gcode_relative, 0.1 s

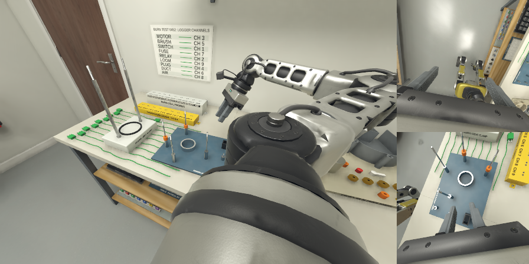R 193 -559 184, 39 25 -88, 53 -85 0, 30. L 301 164 442, 0 0 -100, 0 -100 0, 110. Base. Head -66 38. Camera 76 -79 484, 32 -72 -62, -91 -41 0

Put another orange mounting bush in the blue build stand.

M100 (base) -16.5 0.0 0.0
